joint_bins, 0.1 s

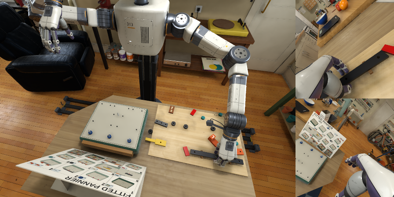R joints 114 69 -68 128 -87 101 -122, 408 -265 451, 0 0 -100, 100 0 0, 96, tips 15 -12 123, 21 106 124, 4 106 125, -13 107 122, -28 104 102. L joints 61 65 -83 68 82 -31 5, 611 515 29, 0 0 -100, -100 0 0, 30, tips 15 -25 124, 24 -70 125, 6 -71 125, -10 -40 66, -22 -39 59. Torso joints 783. Base. Camera 889 216 772, -61 -13 -78, -21 98 -1

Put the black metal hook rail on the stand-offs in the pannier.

128 128 128 128 128 128 128 255 128 128 128 128 128 128 128 128 128 128 128 128 128 128 128 128 128 128 128 128 128 128 60 128 133 128 128 122 128 128 123 128 128 128 128 128 128 128 128 128 128 128
